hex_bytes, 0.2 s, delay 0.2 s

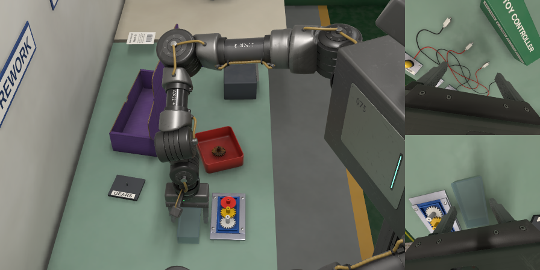R -85 1203 896, 0 100 0, -100 0 6, 76. L -158 1098 488, 0 100 0, -52 0 86, 110. Camera 1240, -3 70 71, 100 4 0

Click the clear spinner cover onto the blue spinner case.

8037FF8108008008004EA800800800800800800000
